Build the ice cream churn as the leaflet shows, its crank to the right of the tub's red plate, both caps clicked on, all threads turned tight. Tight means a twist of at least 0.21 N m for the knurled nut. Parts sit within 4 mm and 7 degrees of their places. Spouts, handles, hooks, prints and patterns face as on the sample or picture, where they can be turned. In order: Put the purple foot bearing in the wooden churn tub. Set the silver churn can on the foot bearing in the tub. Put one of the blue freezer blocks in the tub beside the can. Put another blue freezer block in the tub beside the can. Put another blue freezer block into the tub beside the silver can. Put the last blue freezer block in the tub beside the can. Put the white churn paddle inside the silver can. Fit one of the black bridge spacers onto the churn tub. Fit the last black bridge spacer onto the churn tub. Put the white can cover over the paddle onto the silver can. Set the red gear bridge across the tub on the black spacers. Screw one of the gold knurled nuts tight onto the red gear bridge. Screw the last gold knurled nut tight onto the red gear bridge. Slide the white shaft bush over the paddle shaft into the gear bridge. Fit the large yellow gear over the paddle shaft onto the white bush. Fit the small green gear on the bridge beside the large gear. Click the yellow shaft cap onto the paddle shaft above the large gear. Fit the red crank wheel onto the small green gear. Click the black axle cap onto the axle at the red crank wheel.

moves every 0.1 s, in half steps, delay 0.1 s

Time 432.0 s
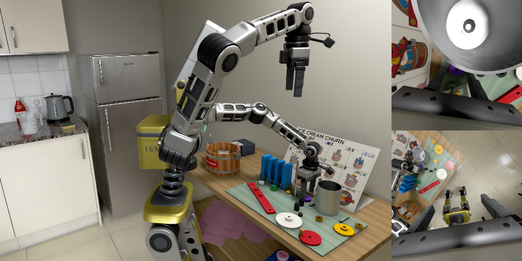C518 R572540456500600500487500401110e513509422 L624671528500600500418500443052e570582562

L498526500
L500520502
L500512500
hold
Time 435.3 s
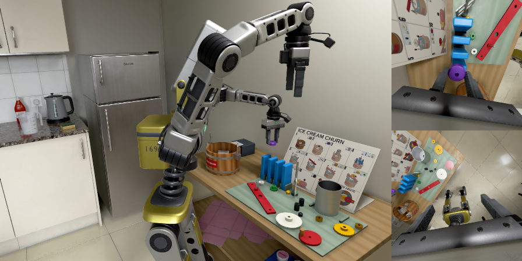C518 R572540456500600500487500401110e513509422 L593627583500600500408500462039e527567614

L421500571500510500500
L418500567500510500500
L416502563500510502500
L414506560502510502500e412562498
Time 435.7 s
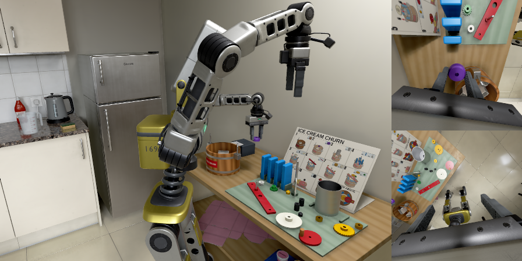C518 R572540456500600500487500401110e513509422 L575627599501600499405501469039e506579620

L415516555502508502500e408554492
L415526551500508502500e409526488
L413534548500510502500e405512481
L415540547500510500500e408498478
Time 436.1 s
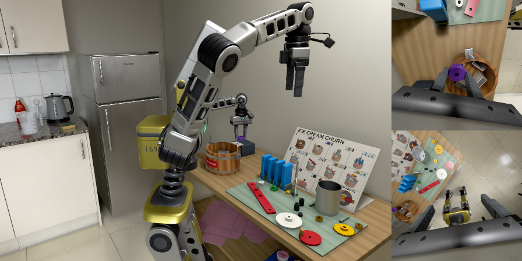C518 R572540456500600500487500401110e513509422 L556630612500600500403500476039e486589619

L424548539500508500500
L435554534502506500500
L456562524502504500500
L473572514e477512486
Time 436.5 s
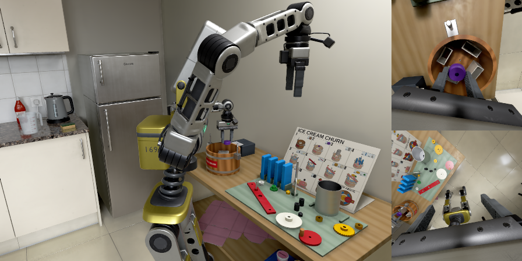C518 R572540455500600500487500401110e513510422 L539641621500600500402500482039e468590613

L488580505e495514493
L498584502e504514498
L500578500e510514501
L500566500
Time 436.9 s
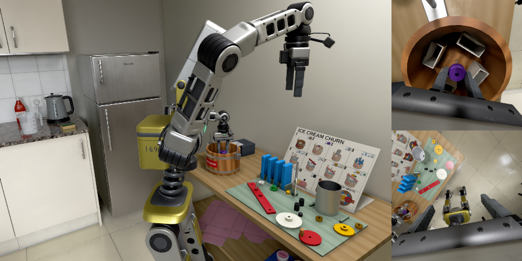C518 R572540456500600500487500401110e513509422 L536658623499600500401500483039e465592611

L500544500
L502526500
L500512500
hold
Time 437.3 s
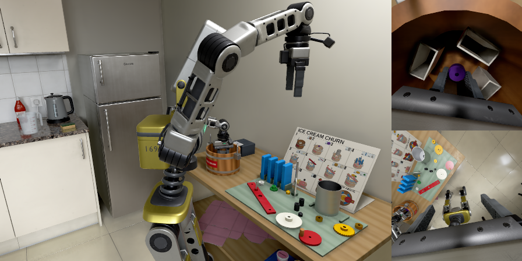C518 R572540456500600500487500401110e513509422 L536669623500600500401500483039e468594612

hold
hold
L500502500
L500506500
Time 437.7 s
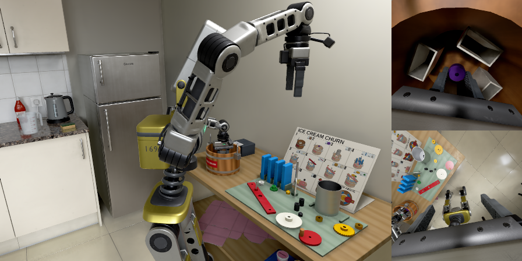C518 R572540456500600500487500401110e513509422 L536669623500600500401500483039e467594612

L502512500
L500516500
L500516500e504506500
L500516500e504512498
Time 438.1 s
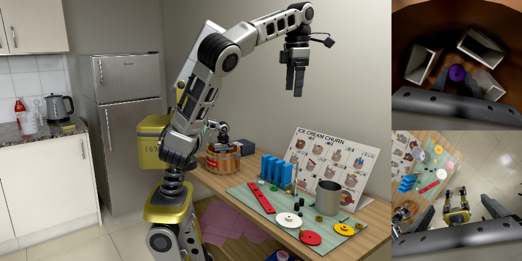C518 R572540456500600500487500401110e513509422 L536672623500600500401500483039e468594612

L502516500
L500514500
L500510500
L500506500
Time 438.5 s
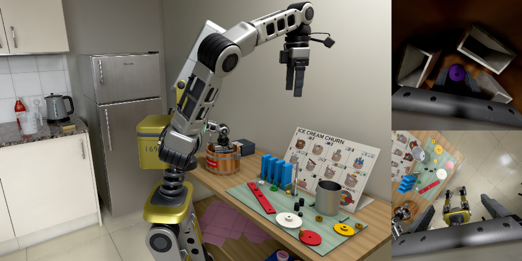C518 R572540456500600500487500401110e513509422 L536676623500600500401500483039e469595612

hold
hold
L500502500500500500511
hold
L500500500
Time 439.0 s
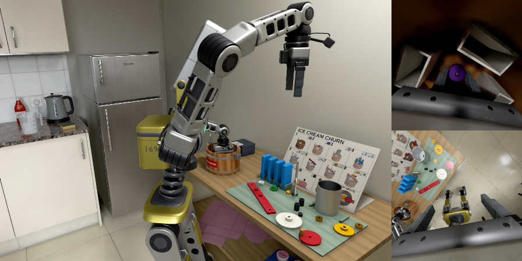C518 R572540456500600500487500401110e513509422 L536676623500600500401500483049e469595612

hold
L500498500
L500488500
L500474500
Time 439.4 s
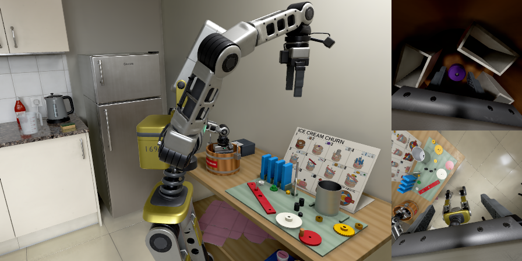C518 R572540456500600500487500401110e513509422 L536676623500600500401500483050e469595612

L500452500e488492497
L500430500e482492494
L500410500e484484497
L500400498e490482499
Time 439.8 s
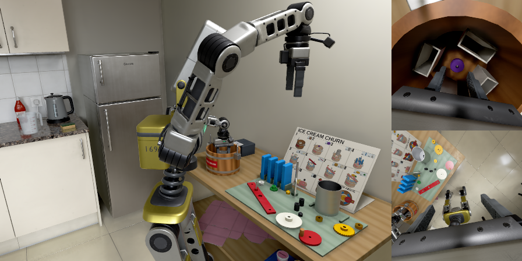C518 R572540456500600500487500401110e513509422 L536663623500600500401500483050e467593612

L511404493e504486504
L521412488e517492510
L540424476498502500500e539492518
L560436463e558488525
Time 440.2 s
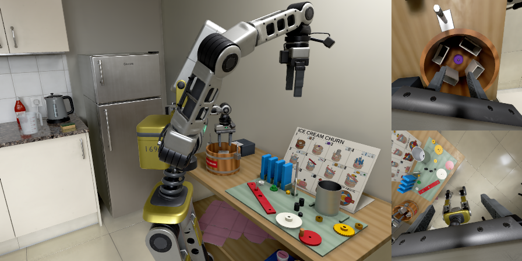C518 R572540456500600500487500401110e513509422 L539642621500600500401500483050e466590612

L572446456496502502500e574480531
L579452451e586480528
L581462447496500500500
L583470445496502498500
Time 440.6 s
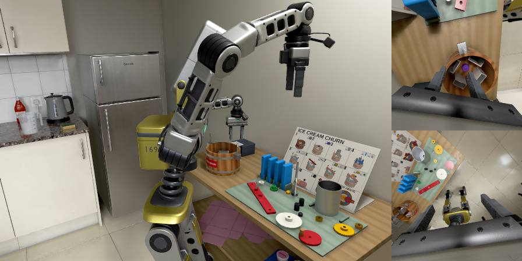C518 R572540456500600500487500401110e513510422 L555630610500600498401499484050e482587618

L584482441
L586492440496502500540
L584498435496502500540
L582502433496502498540
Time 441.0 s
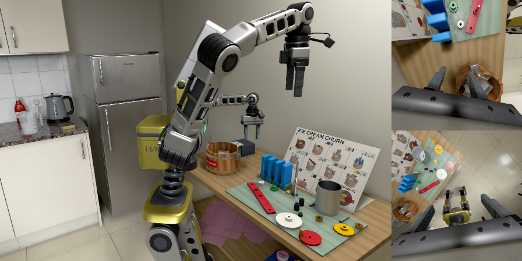C518 R572540456500600500487500401110e513509422 L574627597500600495401499486067e503579620

L581502431496502498528
L577500429496502498500
L575500426496502498500e585468466
L573502424496502500500e584472459
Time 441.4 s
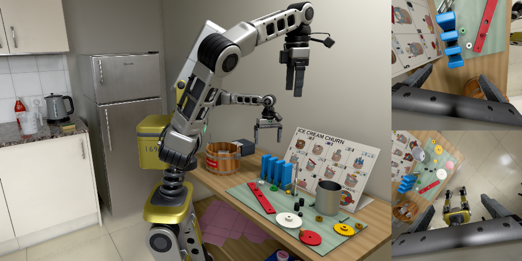C518 R572540456500600500487500401110e513509422 L592627581500600493401499487110e523573616

L571500422496502498500e583482453
L566502418496502498500e577486449
L564500415496502498500
L562500415496502500500
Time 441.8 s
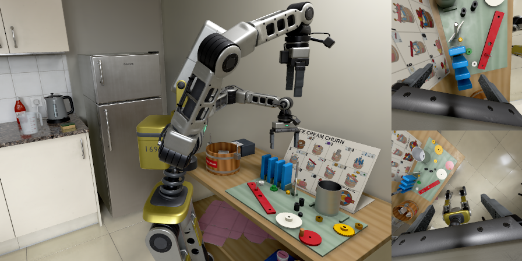C518 R572540456500600500487500401110e513509422 L607628563501600490401500489110e542568605

L558502413496502500500
L554504411496502498500
L553508408
L551514408496500498500
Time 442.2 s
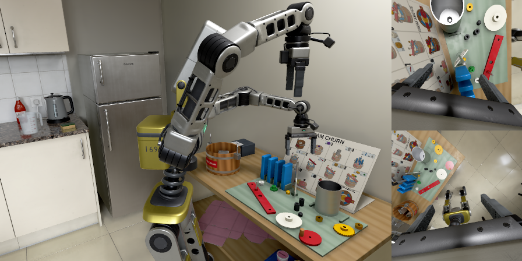C518 R572540456500600500487500401110e513509422 L620628543501599487400500490110e557567590

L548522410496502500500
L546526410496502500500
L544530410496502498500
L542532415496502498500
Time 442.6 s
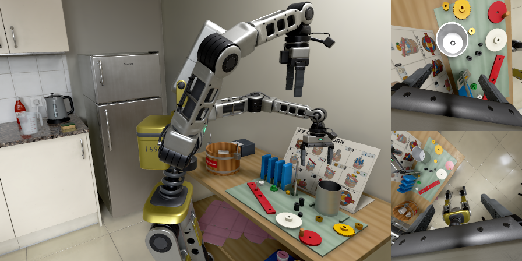C518 R572540456500600500487500401110e513509422 L630633523500599485400499491110e567571571

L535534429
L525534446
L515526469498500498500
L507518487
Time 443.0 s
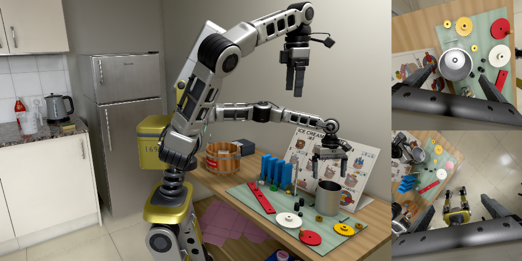C518 R572540455500600500487500401110e513509422 L637641508501599483400499492110e572577550

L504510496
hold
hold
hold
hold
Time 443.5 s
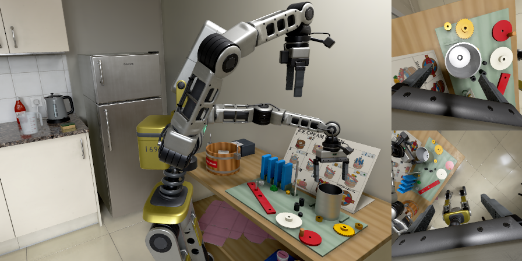C518 R572540455500600500487500401110e513509422 L637643507501598482400500492110e572579547

hold
L498500496
L497502490
L494504481
L490508475
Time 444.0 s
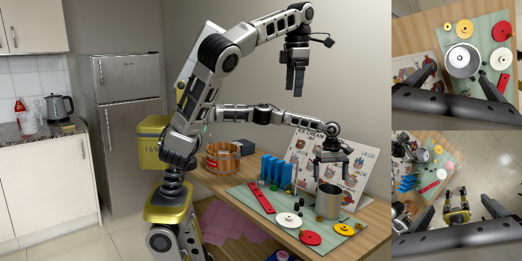C518 R572540456500600500487500401110e513509422 L637643506502598482400500492110e572579547

L490514475
L492520479
L495526488
L498532496
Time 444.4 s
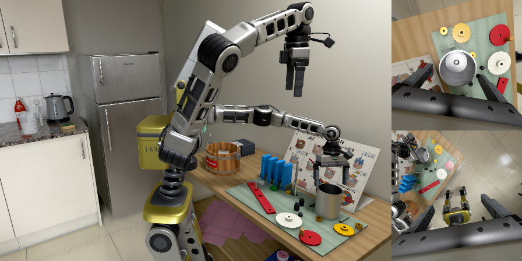C518 R572540456500600500487500401110e513509422 L635646501501598482400500492110e572581545

L500534500
L500532500
L500524500
L500514500
